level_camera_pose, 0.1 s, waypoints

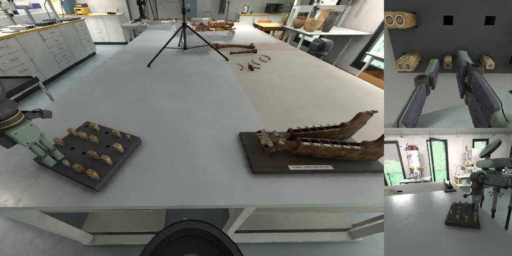R -473 390 280, 0 100 0, 94 0 -35, 26. Base. Head -1 43. Camera 452, 0 68 73, 100 0 0
R382597320500600500594500465026 B500500500 E500500

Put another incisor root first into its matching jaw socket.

R382599320500600500594500465026 E498499
